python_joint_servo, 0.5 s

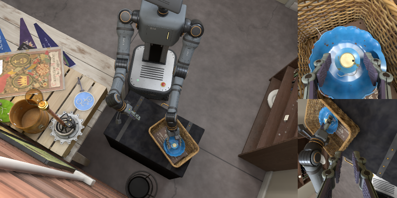R joints 56 -3 66 35 -109 -151, 649 -59 849, 11 57 -81, -14 -80 -58, 20. L joints 38 -6 58 -26 -60 33, 739 225 643, 60 28 -75, 42 -91 0, 64. Torso joints 503. Camera 1056 -10 2359, -34 1 -94, -15 99 6
right.servo_j([0.985, -0.060, 1.160, 0.611, -1.911, -2.638])
right.gripper.move(0.020)
left.servo_j([0.668, -0.112, 1.005, -0.460, -1.043, 0.578])
left.gripper.move(0.064)
torso.move(0.503)

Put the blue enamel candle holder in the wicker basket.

right.servo_j([0.984, -0.060, 1.162, 0.611, -1.911, -2.638])
left.servo_j([0.668, -0.117, 1.096, -0.439, -1.146, 0.540])
